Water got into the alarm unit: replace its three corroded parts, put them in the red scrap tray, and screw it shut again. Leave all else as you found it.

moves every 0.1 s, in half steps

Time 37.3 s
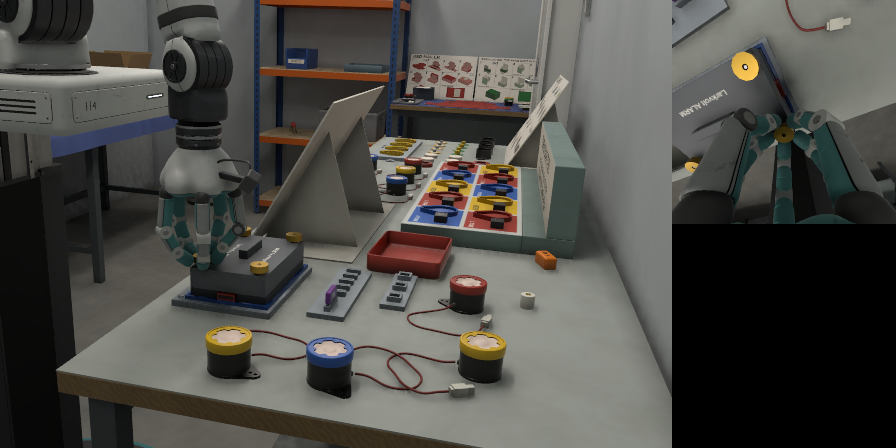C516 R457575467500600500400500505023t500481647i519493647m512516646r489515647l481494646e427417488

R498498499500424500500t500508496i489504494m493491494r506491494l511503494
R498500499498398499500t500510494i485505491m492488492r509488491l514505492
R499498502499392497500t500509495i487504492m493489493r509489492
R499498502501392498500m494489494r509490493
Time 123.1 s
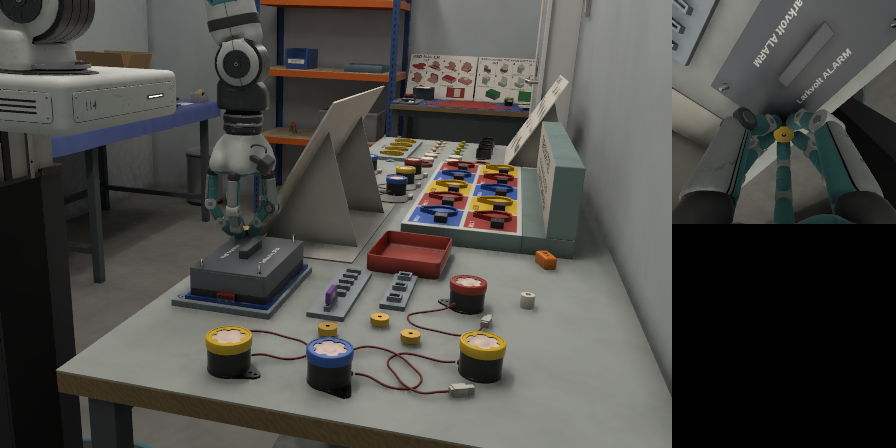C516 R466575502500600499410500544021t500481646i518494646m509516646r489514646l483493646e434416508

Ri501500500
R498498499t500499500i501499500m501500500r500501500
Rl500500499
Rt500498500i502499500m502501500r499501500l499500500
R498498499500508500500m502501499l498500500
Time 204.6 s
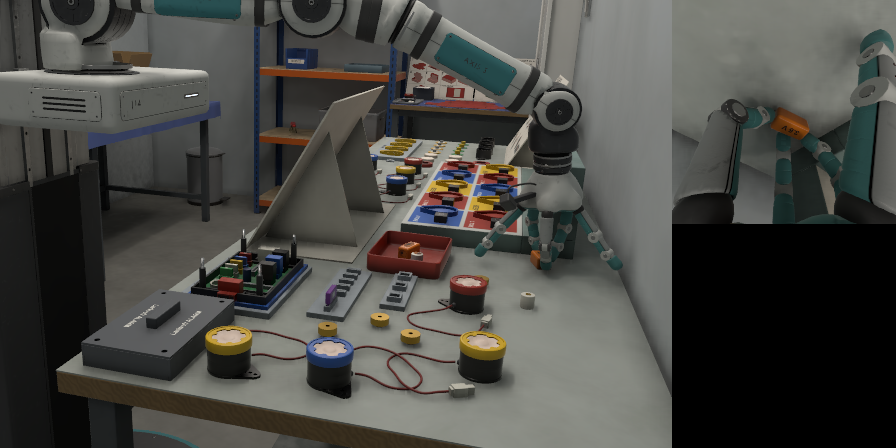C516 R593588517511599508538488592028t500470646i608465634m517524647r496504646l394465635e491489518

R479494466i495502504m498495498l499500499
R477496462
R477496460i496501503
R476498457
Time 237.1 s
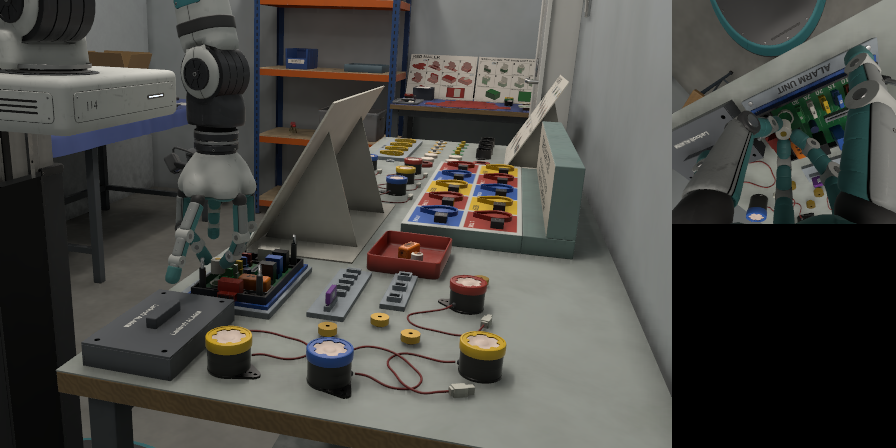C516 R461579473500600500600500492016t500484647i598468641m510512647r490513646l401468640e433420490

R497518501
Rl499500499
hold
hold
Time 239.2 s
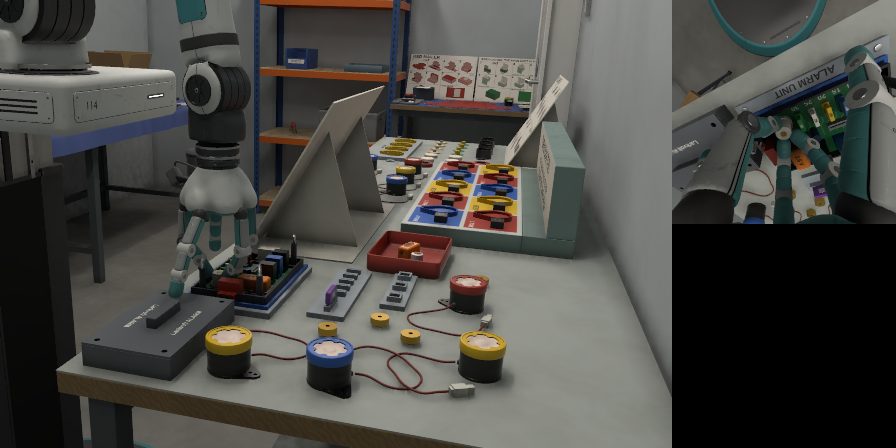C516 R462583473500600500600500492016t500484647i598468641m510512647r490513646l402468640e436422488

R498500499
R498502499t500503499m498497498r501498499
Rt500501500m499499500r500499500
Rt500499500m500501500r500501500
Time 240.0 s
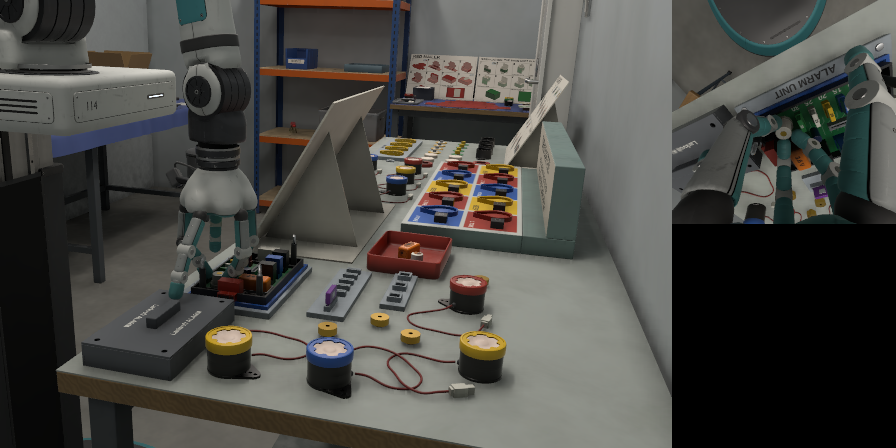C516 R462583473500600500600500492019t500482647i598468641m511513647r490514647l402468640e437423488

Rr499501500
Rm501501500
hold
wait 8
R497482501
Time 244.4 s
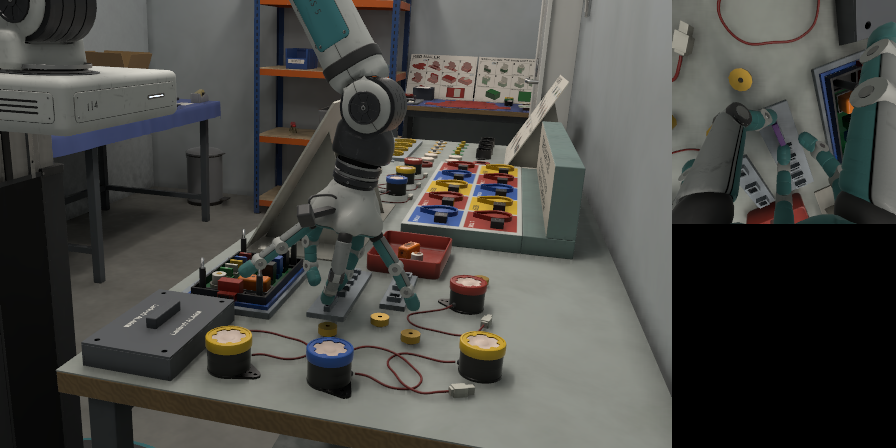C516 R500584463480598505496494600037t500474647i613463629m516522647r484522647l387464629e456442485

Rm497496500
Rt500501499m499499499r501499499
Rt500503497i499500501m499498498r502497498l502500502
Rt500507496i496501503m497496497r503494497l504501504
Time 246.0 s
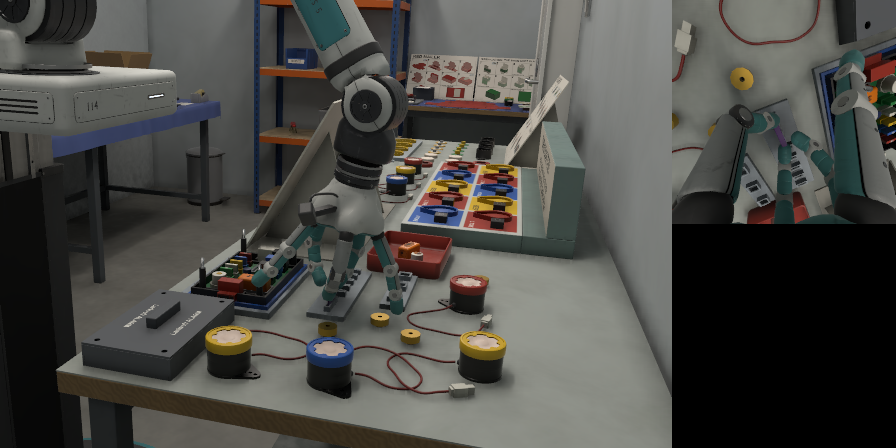C516 R501583463480598505496494600027t500478646i595469643m510514643r486521646l408470644e456441486

R497476501
R496466502t500506498l502501501
R490442508
R478422519
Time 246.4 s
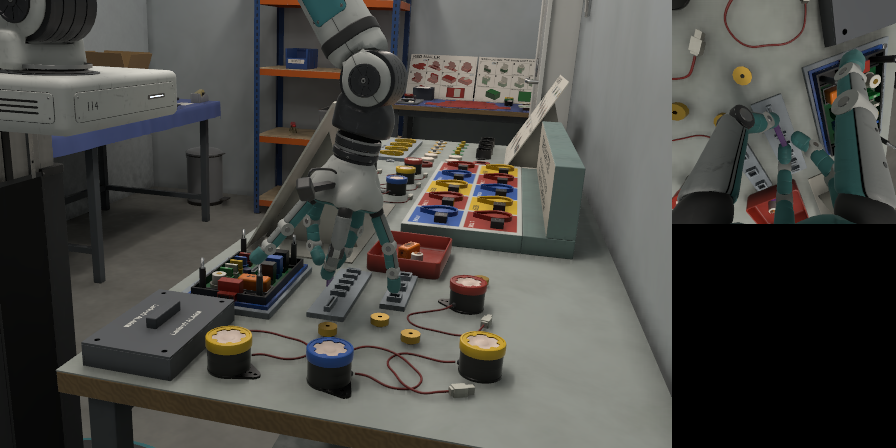C516 R500573464480598505496494600027t500478646i595469643m510514643r486521646l410471645e452436487

R456424540500498500500
R435442559
R421468572
R416488576
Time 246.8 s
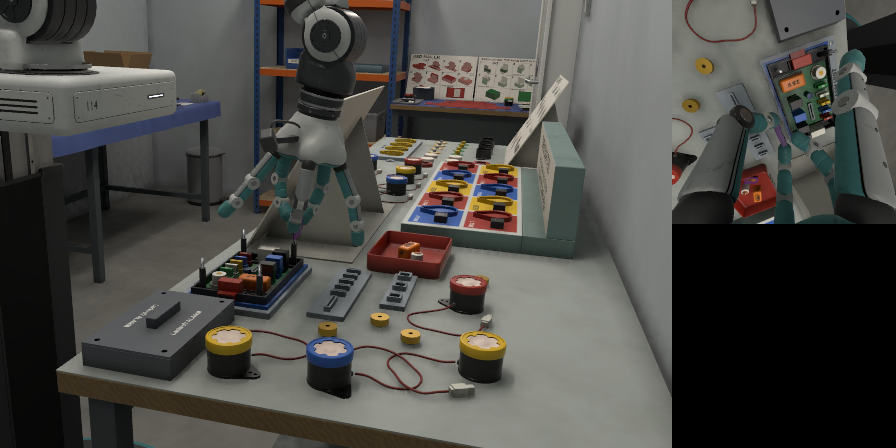C516 R486563477480598505495494600027t500478646i595469643m510514643r486521646l410471645e440423495

R422500568
R434506557
R453510540
R470512526
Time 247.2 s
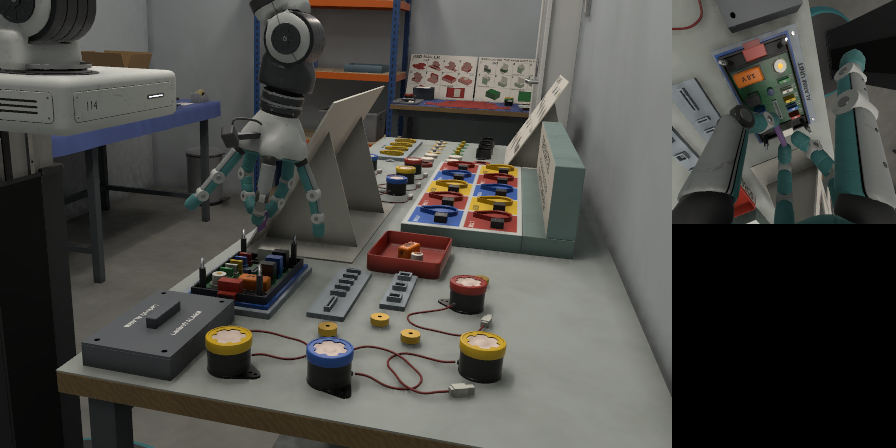C516 R473565488480598505495494600027t500478646i595469643m510514643r486521646l410471645e434417501

R485506511
hold
R498498499
hold
R498502499t500507497r503490496
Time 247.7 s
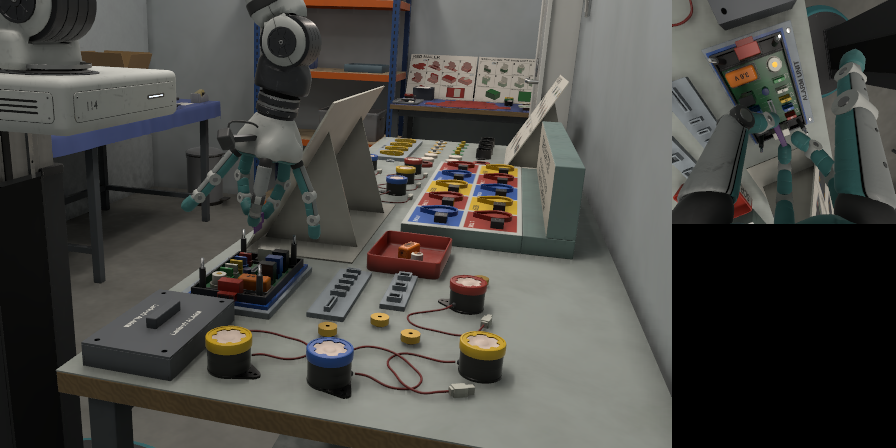C516 R473566489480598505495494600027t500478646i595469643m510514643r486521646l410471645e434417501

R498516499493500503500
R497532501485502504500
R499544502479502505500
R499546502481502504500
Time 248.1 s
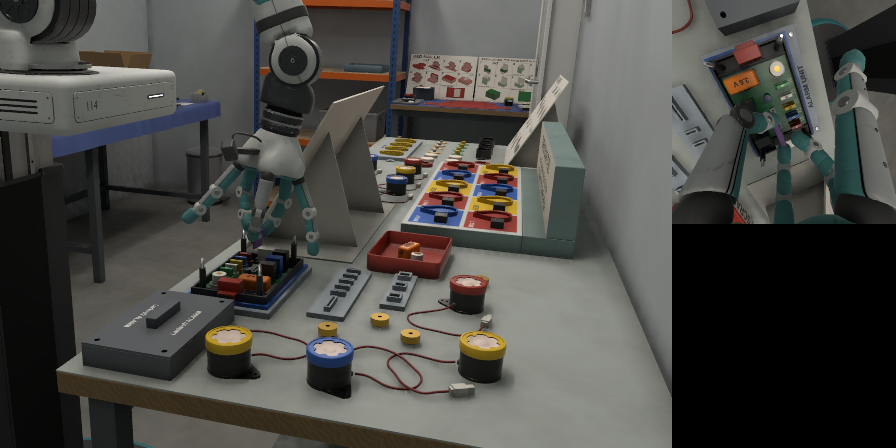C516 R473573489477597494496505600027t500478646i595469643m510514643r485520646l410471645e440421503

R497540501489502502500
R497530501
R498516499
hold
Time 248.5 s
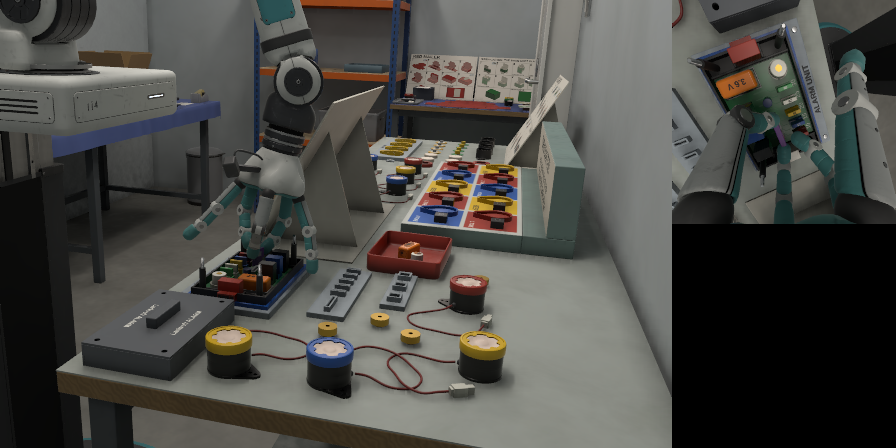C516 R473579489476597492497508600027t500478646i595469643m510514643r485520646l410471645e446425503

hold
hold
R498500499500498500500
R498504499500496500500
R498504499
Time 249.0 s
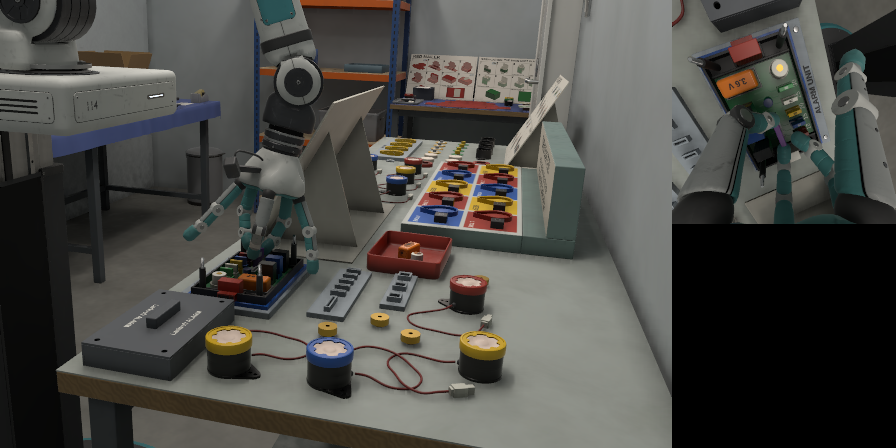C516 R473579489476597491496508600027t500478646i595469643m510514643r485520646l410471645e447426503

R498504499
R497504501
R496504499
R496504499
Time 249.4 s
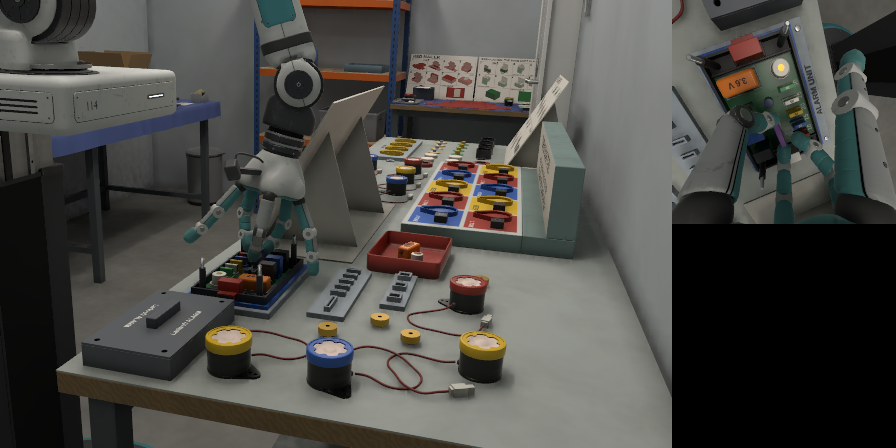C516 R473580489476597491495508600027t500477646i595469643m510514643r486520646l410471645e447426503

hold
hold
R497498501r503493497
R497492501
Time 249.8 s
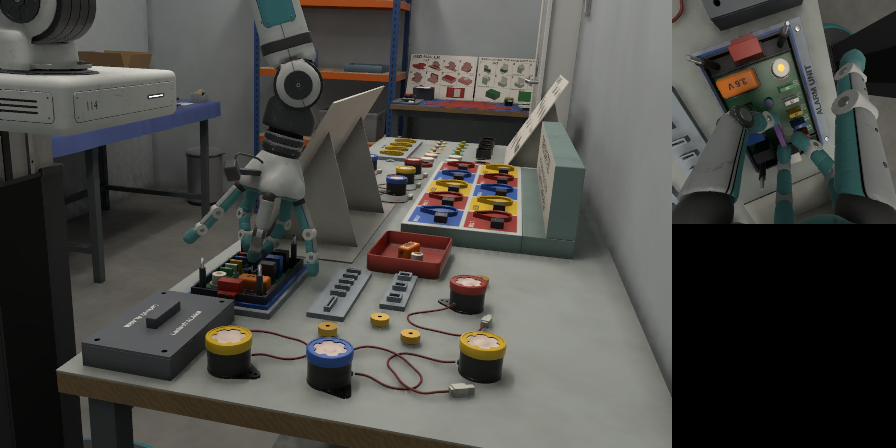C516 R473580489476597491495508600027t500477647i595469643m510514643r486520645l410471645e447426503

R497492501
R498494499
hold
hold
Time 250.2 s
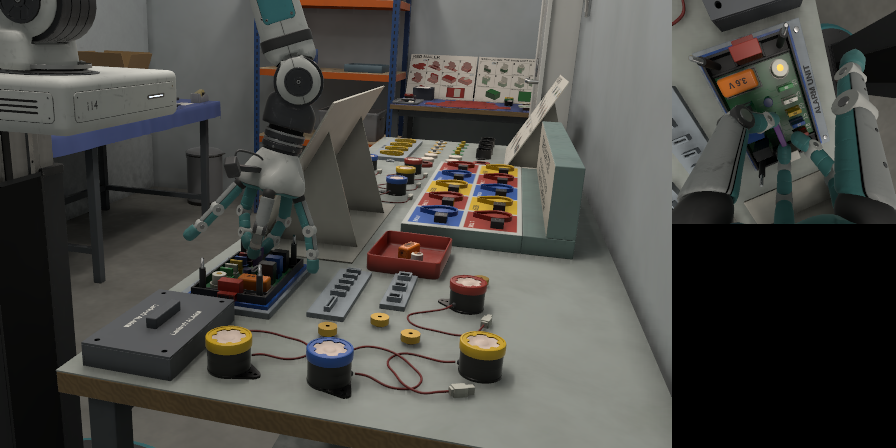C516 R473579489476597491495508600027t500477646i595469643m510514643r486520646l410471645e446425503

hold
R496502499r503491497
R494504501500502500500
R496506502
R497504501
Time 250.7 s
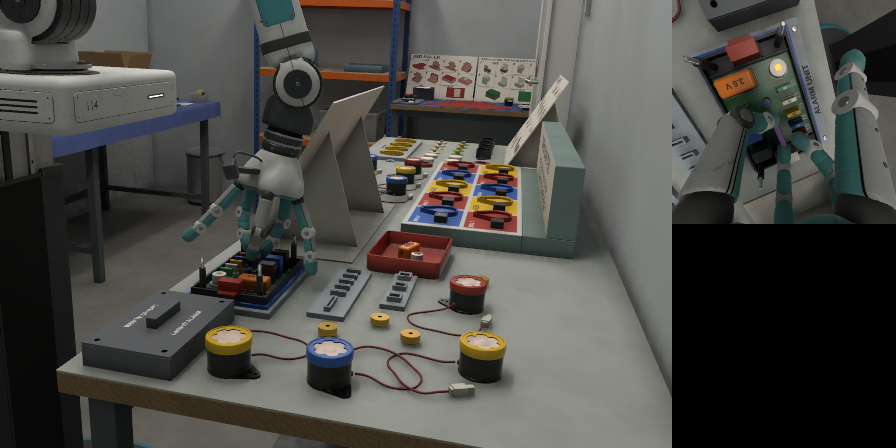C516 R472580490476597491496508600027t500478646i595469643m510514643r485521646l410471645e447426503

R498504499
R498504499
R498502499
hold
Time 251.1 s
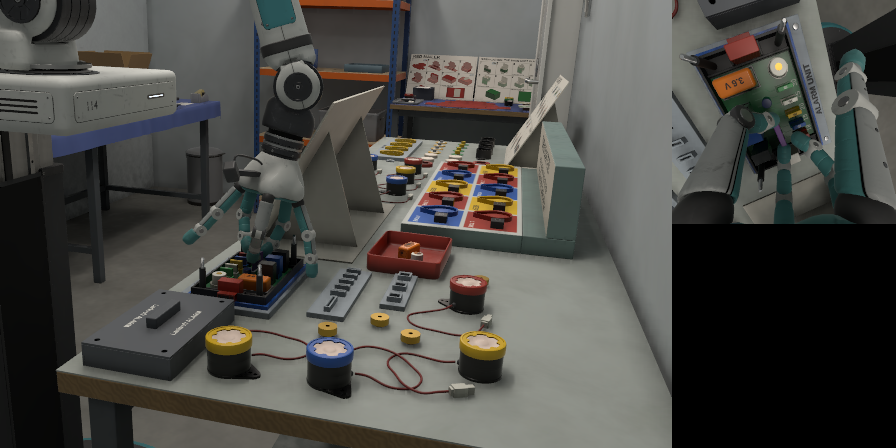C516 R472581490476597491496508600027t500477646i595469643m510514643r486520646l410471645e447427503

hold
R499498502
R499496504
R501496506
R499498504
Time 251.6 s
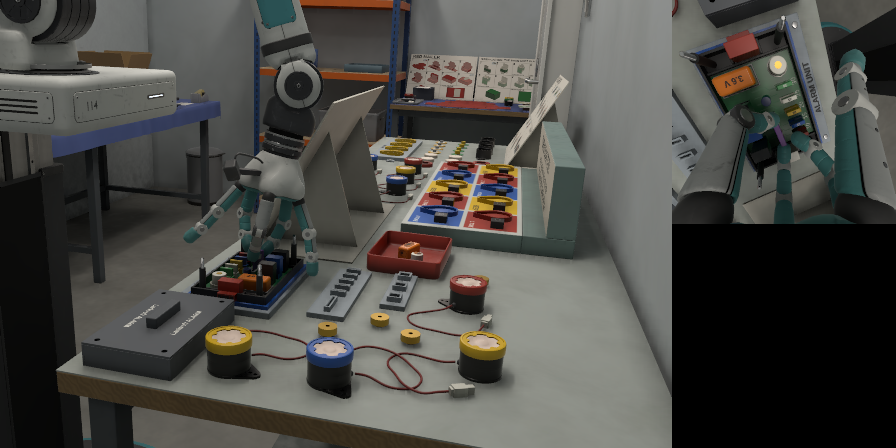C516 R473580490476597491496508600027t500477646i595469643m510514643r486520646l410471645e447426504

R499500502504500498500
R498500499509500497500
R498502496512500496500
R497502493515500496500
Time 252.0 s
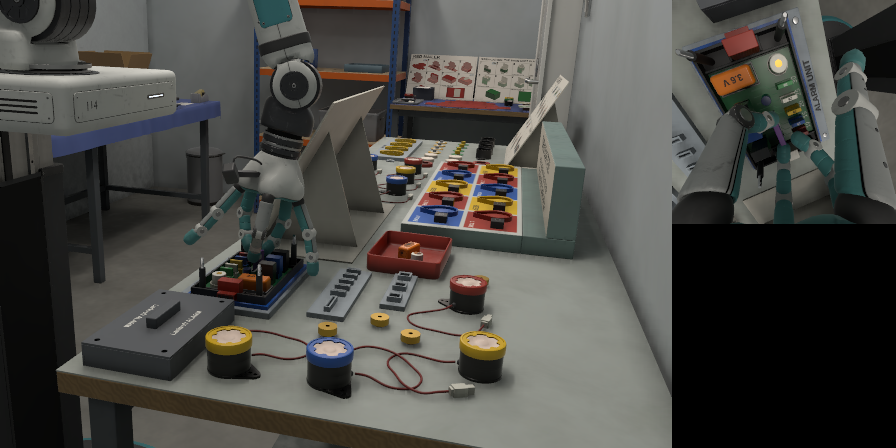C516 R473580490477597496496503600027t500477647i595469643m510514643r485519646l410471645e447426502

R496502495515500496500
R496500495512500496500
R496502495508500498500
R498502496504500498500
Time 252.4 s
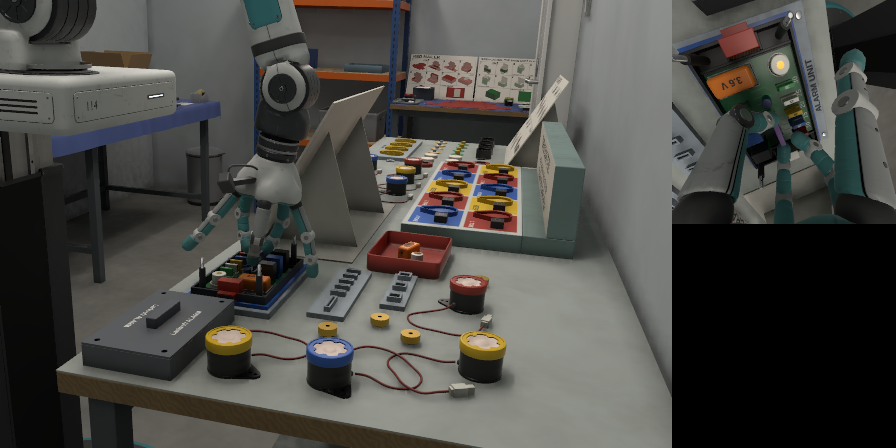C516 R472581490480598504496495600027t500477647i595469643m510514643r485520646l410471645e446426498

hold
hold
R498502499
R498504499t500506497i504499498r503493497
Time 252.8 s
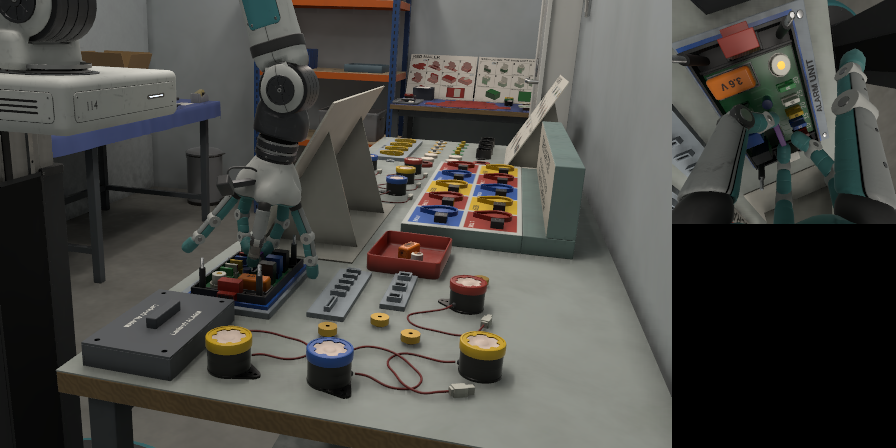C516 R472581489480598505496494600027t500477646i595469643m510514643r485520646l410471645e446427498

Rt500502499i501500499r501498499
Rt500499500i499500500r499500500
Ri498500501m501501500r499500500
Rt500499500i497501502r499501500
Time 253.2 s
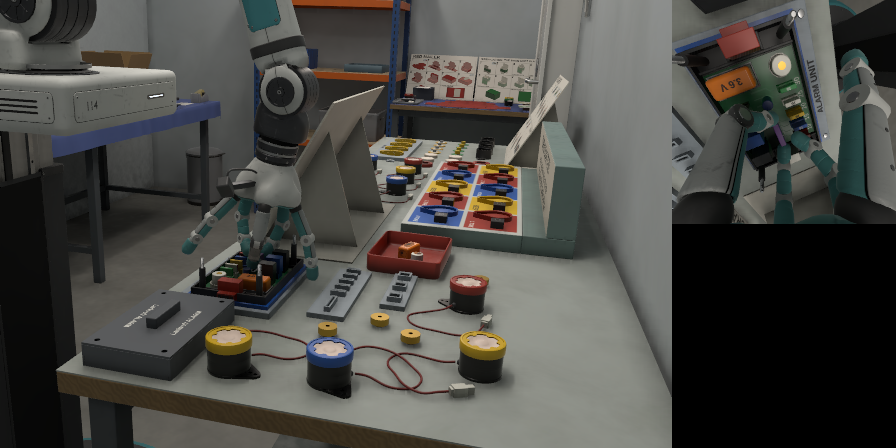C516 R472582489480598505496494600029t500475647i595469643m510514643r485521647l410471645e446427498

Rt500499500i498501502m501502500
Rt500497500i502500499m503504501r498503500l496499498
Rt500497500i505499497r497503500
Rr497504501
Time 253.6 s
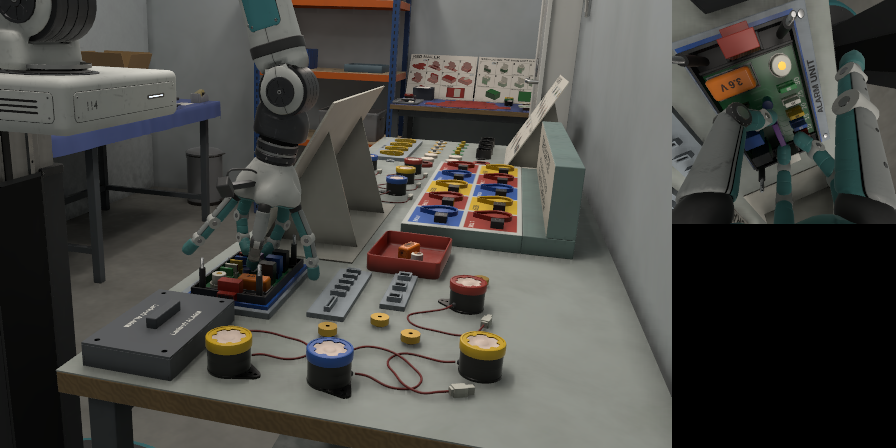C516 R472582489480598505496494600034t500473647i595470643m513517644r485521646l408470644e446427498

Rr497504501
Rr497504501
hold
Rr496504502
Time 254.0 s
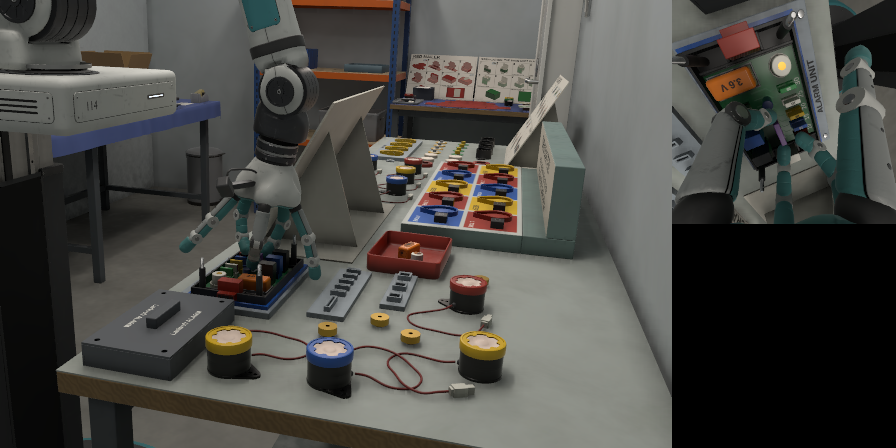C516 R472582489480598505496494600036t500472647i599469641m513518644r484522646l407470643e446427498

Rr496505502
Rt500499500
hold
Rr496505502
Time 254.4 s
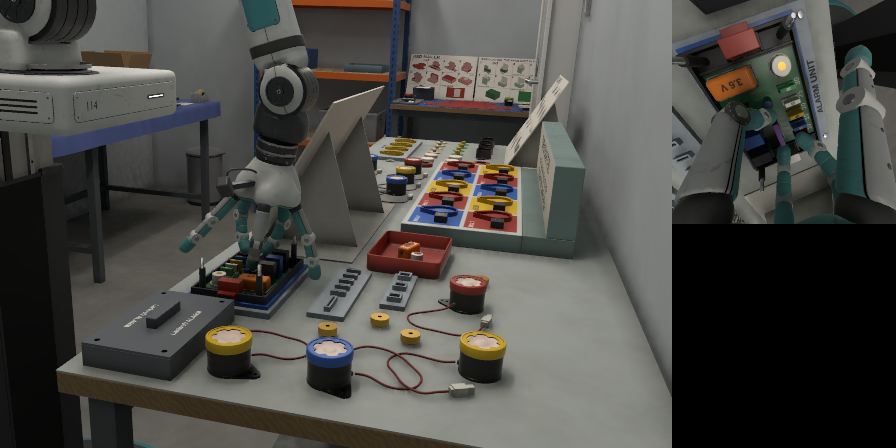C516 R472582489480598505496494600036t500472646i599469641m513518644r484522646l407470643e446427498

hold
Rr495506502
hold
hold
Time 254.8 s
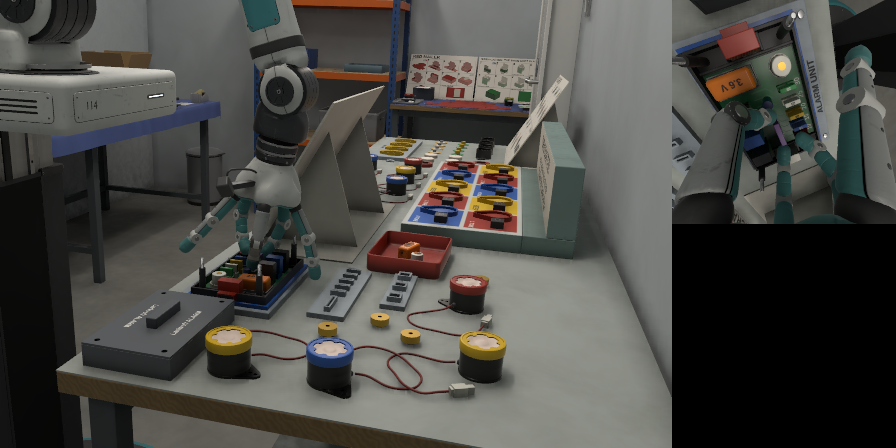C516 R472582489480598505496494600036t500472646i599469641m513518644r483522646l407470643e446427498

Rr495506503
hold
Rr495507503
hold
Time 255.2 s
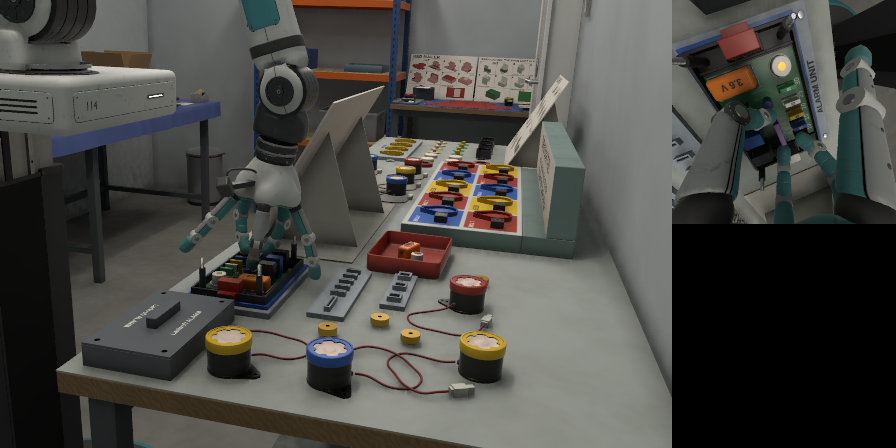C516 R472582489480598505496494600036t500472646i599469641m513518644r483523646l407470643e446427498

hold
hold
R499486502
R499470502r494507503
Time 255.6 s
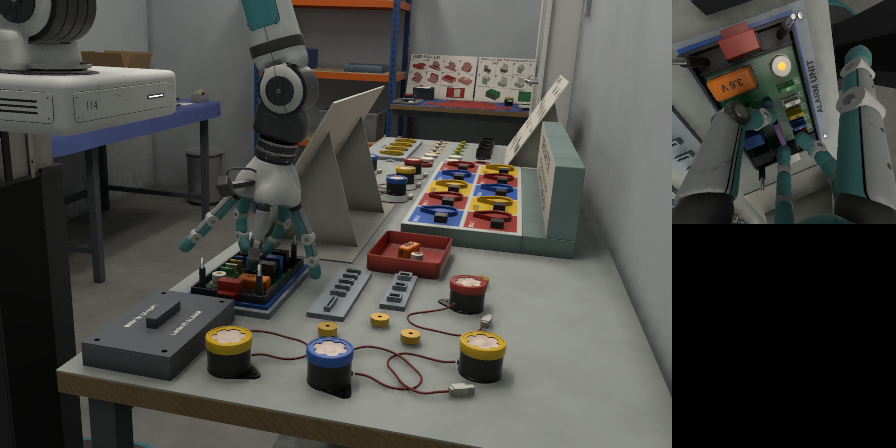C516 R472581489480598505496494600039t500472646i599469641m513518644r482525647l407470643e446426498

R497452501
R495440494500506500500t500502500i513495489m502503502r503497499l480493486
R482438466498532496500t500505500i514495488m500500502r507491498
R469446432495562489500
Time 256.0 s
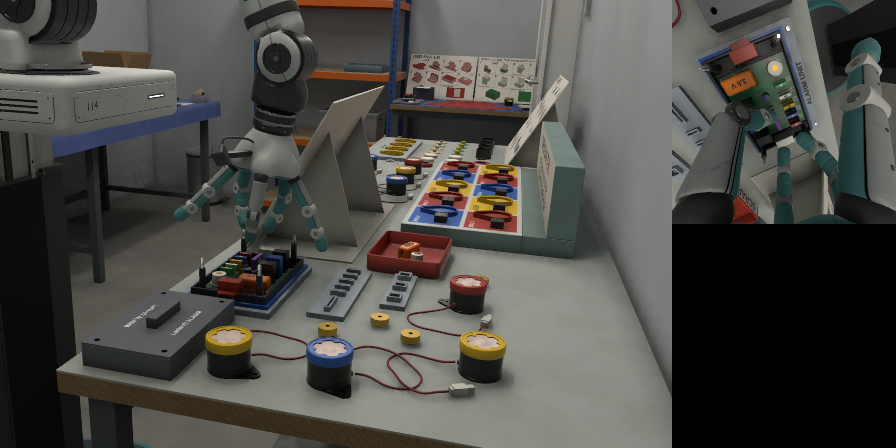C516 R471570487482598506506495600039t500474647i606466636m514520646r481526648l393465634e436419499

R459462408494588488500t500505500m498497501r505493499
R457480400491602489500t500504500m498497500r504494499
R458492403488608492500t500502499m499499499r502497498
R459498408487610494500t500505498i502499498m497496498r504495498l503501503
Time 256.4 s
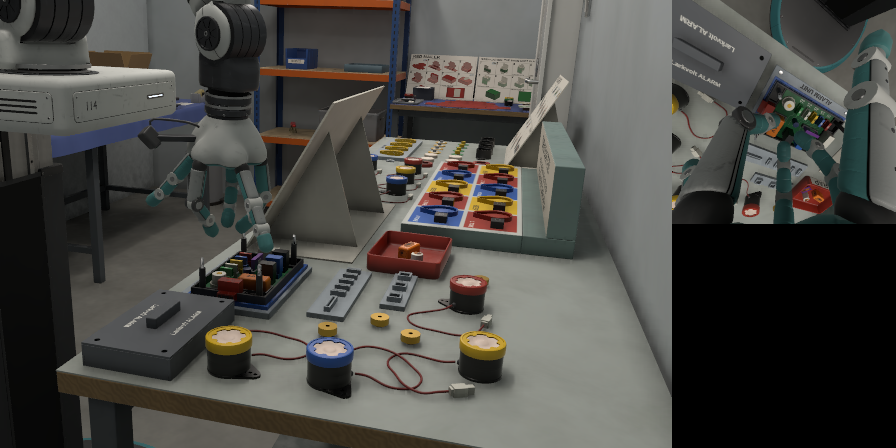C516 R463564467496600508569497572027t500479646i609465633m512517646r487518646l387463629e423414492

R460500410485610497500t500499500i504498496m500501500r501500500l499500500
R462502408486608500500t500502500i503499497m499499500r501499500l501500501
R463504406490598500500t500504498i501500499m498497498r502497498l502501502
R465506410494582501500t500507496i497501503m496495497r503495497l506502505
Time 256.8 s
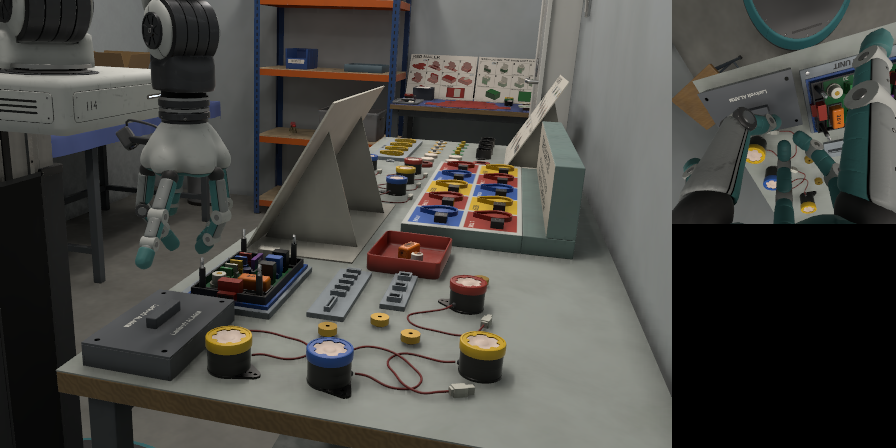C516 R455565447501600500600499502022t500482645i609465633m511515645r489516645l389464631e419415485

R473508430499556502500t500506497i495502504l508503506
R482512456499532502500t500503499i494502504m498497499r502497499l506502505
R489508480499514502500i495502504l506502505
R496502495498504499500t500493504i509497492m504505503r497504503l492497493
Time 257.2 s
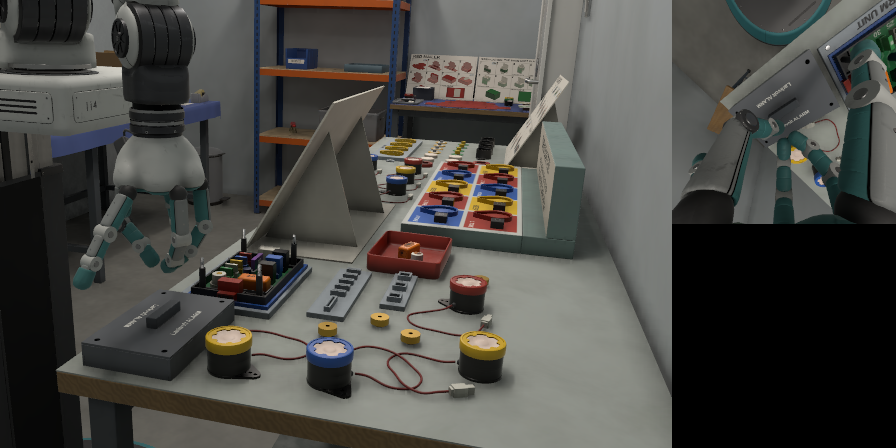C516 R451567437500600500596500474011t500487643i602467638m508511643r492511643l396466637e418417478

Ri510497492l493498494
Ri508497493m503504503l492497493
Ri506498495l493498494
Ri503499497l496499496
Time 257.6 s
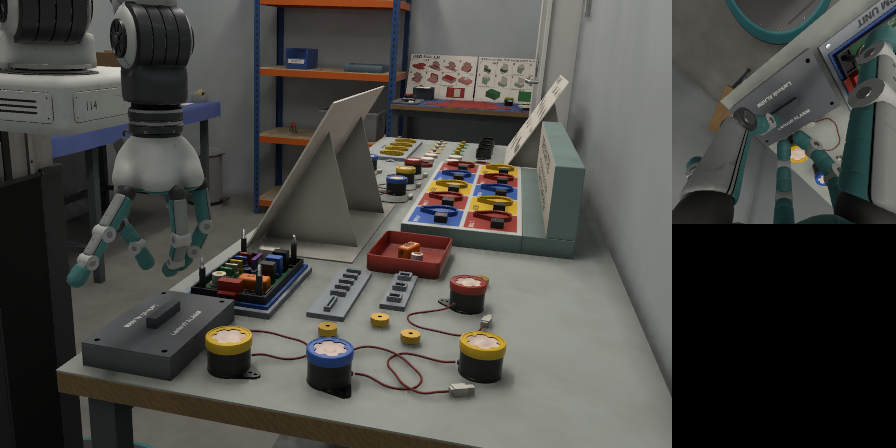C516 R451567436501600500596499473023t500481646i612464630m511516646r489515646l389464631e418417478

R499498502
R501498503
hold
hold
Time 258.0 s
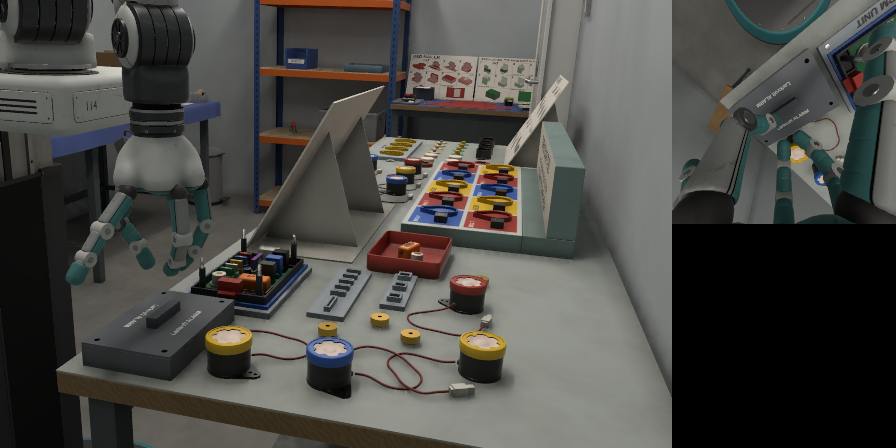C516 R451567437500600500596499474023t500480646i613463629m511516647r488516646l388464629e418417479

hold
R497518501
R498538499500502500500
R498554499
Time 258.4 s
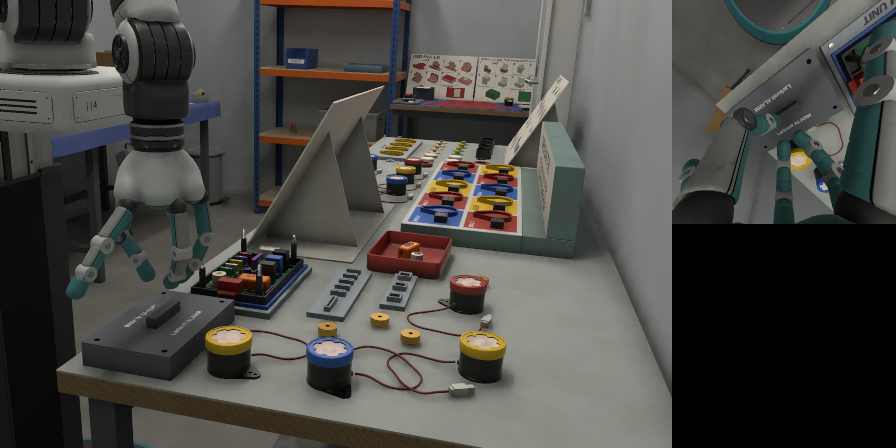C516 R451572436500600500596499473023t500480646i613463629m511516647r488516646l388464629e420419476

R498558499
R497548501
R497532501
R497516501
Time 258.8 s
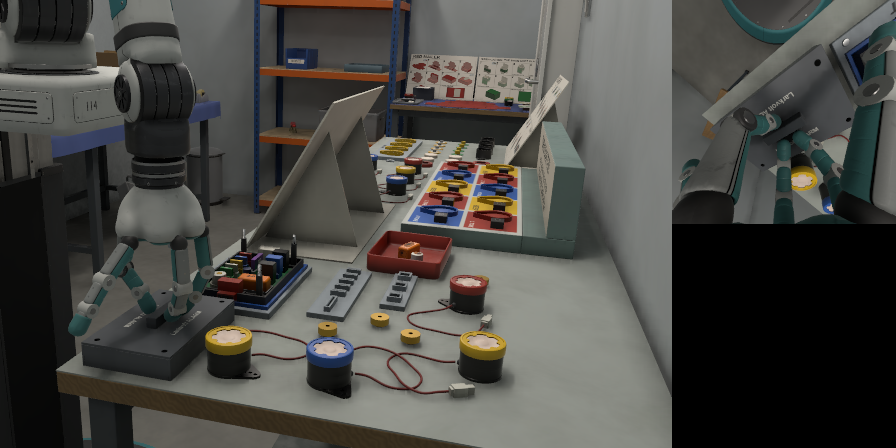C516 R451582436500600500596500473023t500480646i613463629m511516647r488516646l388464629e425426470

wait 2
R499498502
Rt500501500m499498500r501500500
Rt500505500m497496500r502497500
Rm497496500
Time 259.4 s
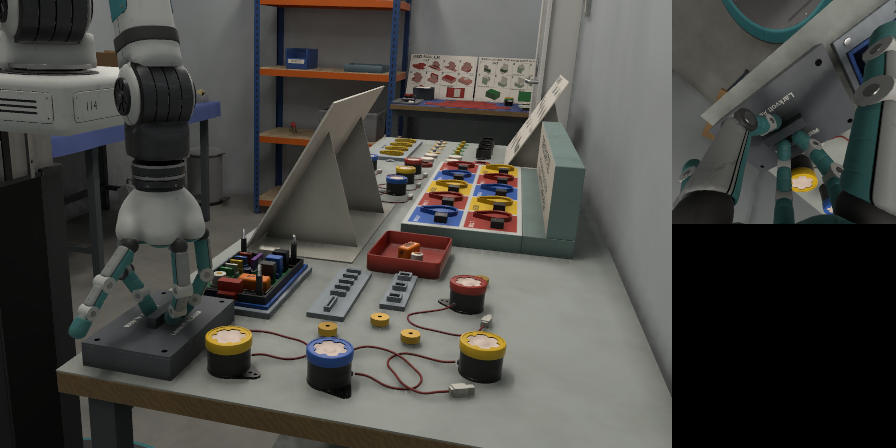C516 R451582436500600500596500473021t500482646i613463629m510515647r489515646l388464629e426426469

Rt500505500m497495500r502497500
Rt500501500m497495500r503497500
Rt500499499m500499499r503497500
Rt500499500r503496500
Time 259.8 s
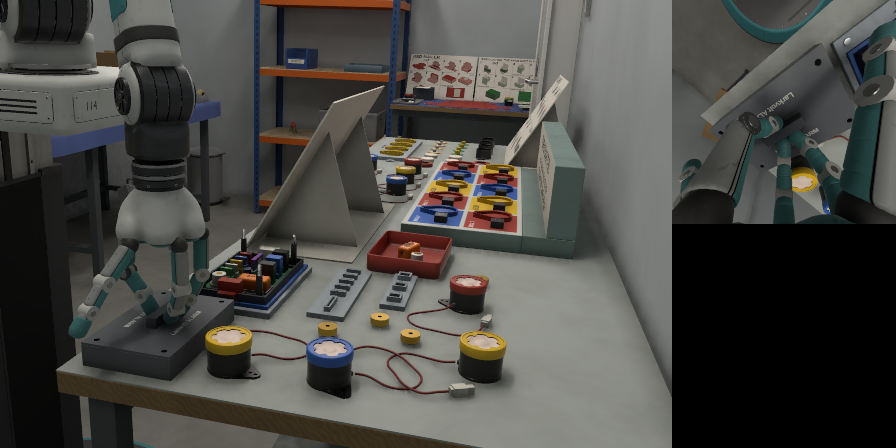C516 R451582436500600500596499473014t500484647i613463629m508512648r492512647l388464629e426426469

Rm500500499r503495500
Rt500503499m498497499r500499499
Rt500506497i497501503m496495498r502497497l503501502
Rt500509495i494502505m495493496r503495495l506502505
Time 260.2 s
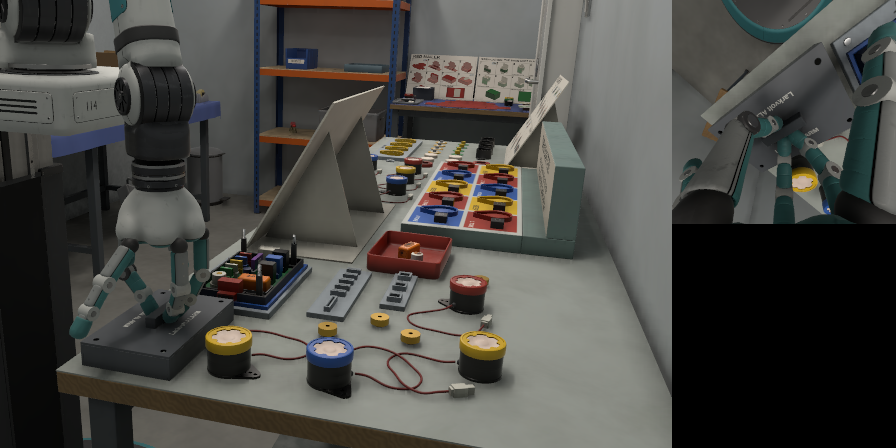C516 R451582436500600500596500473012t500484647i612464630m507510647r493511646l390464631e426426469

R499496502t500509495i494502505r504494496l506502505
R499478502i494502505m496493496r504494496l506502505
R499456502i494502505l506502505
R501430503i494502505l506502504
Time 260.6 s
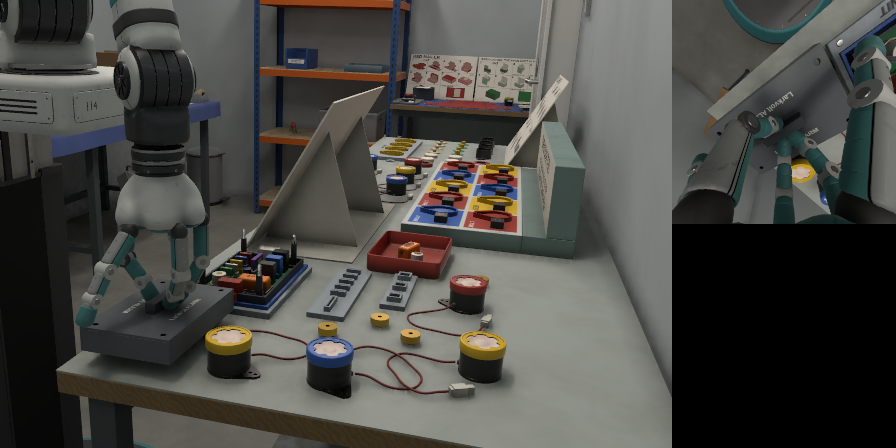C516 R451576437500600500596499473011t500485646i604466637m507510646r493510646l397467637e424423472

R504410508i494502504l506502504
R520400521i494502504l507502504
R535404537i495502503l507502504
R555434557i494502503r503494497l506502504
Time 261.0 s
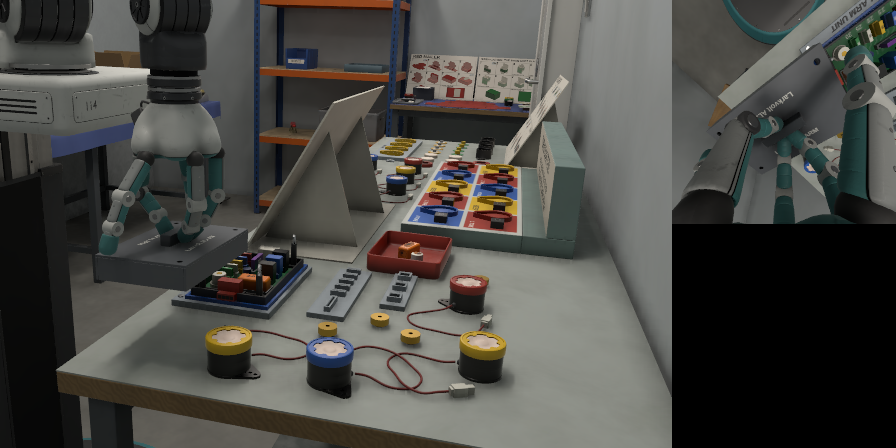C516 R457556442501600499596499473011t500485646i597469641m507510646r493510646l405469641e416413486

R568466574
R568488588i495501502l505502503
R556496599i495501502
R534502609
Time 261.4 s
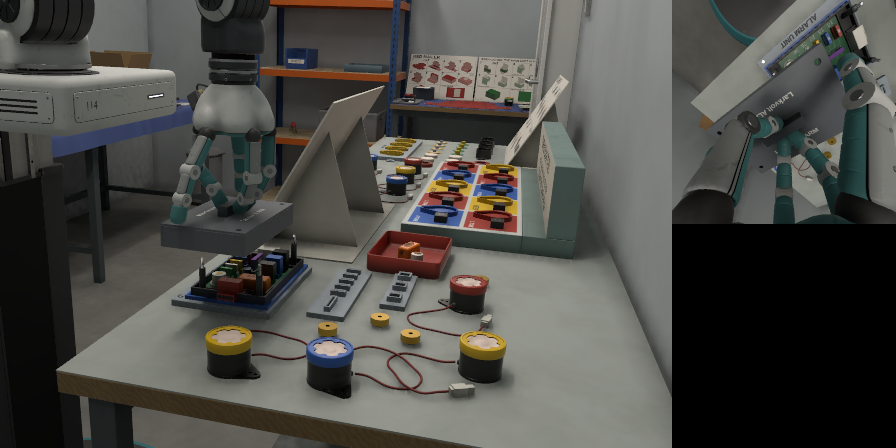C516 R470554461500600499596500473011t500484646i591470644m507510646r493510646l410471645e418411495

R519504610
R507516599
R503528580
R500534549
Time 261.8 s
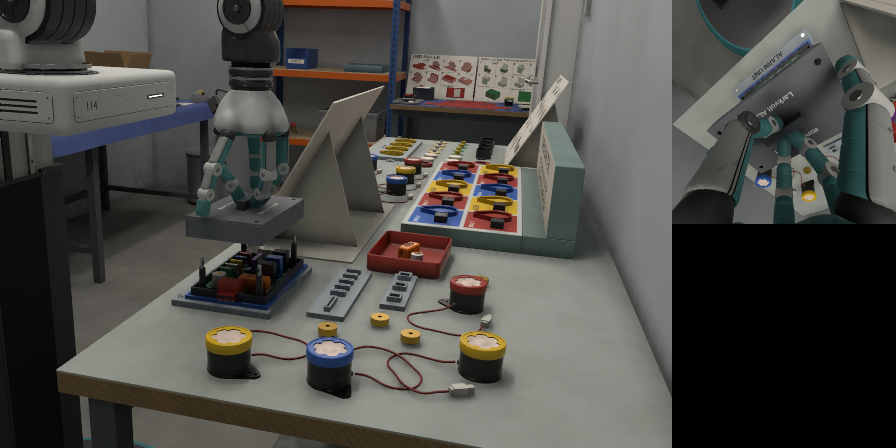C516 R472558481500600499596500473011t500484646i589471645m507510646r493510646l410471645e419410502

R500530522
R498518506
hold
hold
R497498498
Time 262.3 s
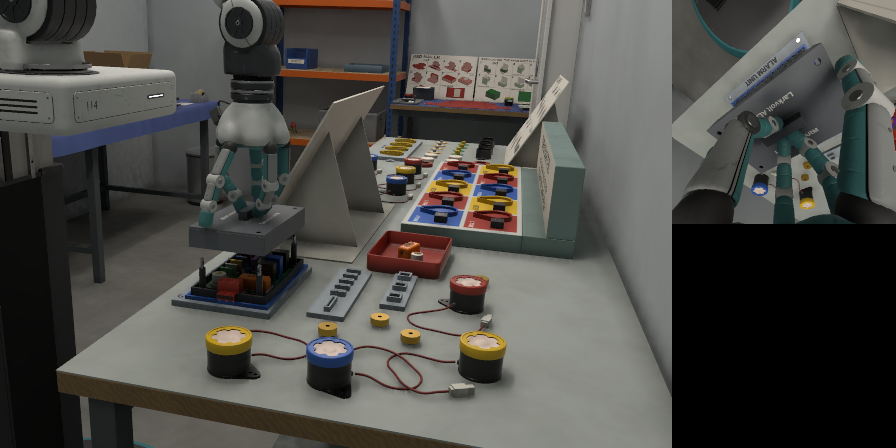C516 R472562482500600499596500473011t500484646i589471645m507510646r493510646l410471645e423412502

hold
hold
hold
R497498498
hold
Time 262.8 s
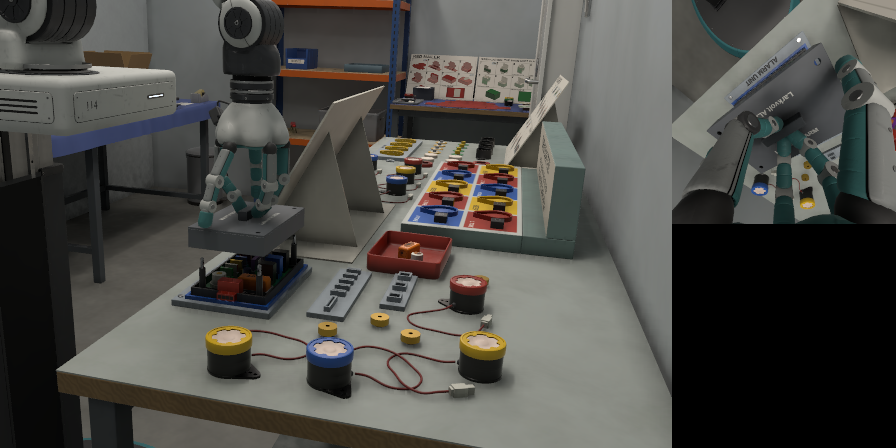C516 R472562482500600499596500473011t500484646i589471645m507510646r493510646l410471645e423412502

hold
Rm497492496r502494497l501500500
hold
R498506499
R500518500500498500500
R501528498
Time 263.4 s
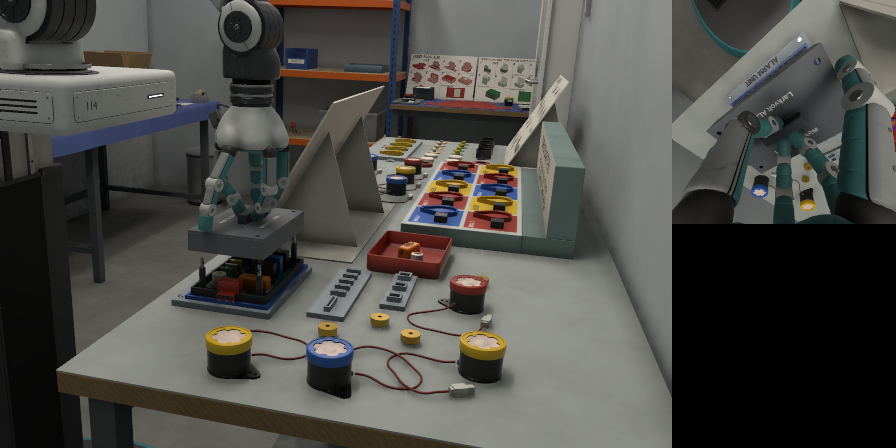C516 R472563482500600499596500473011t500484646i589471645m507510646r493510646l411471645e425413501

R501534498
R498532499
R498524499
R498514499
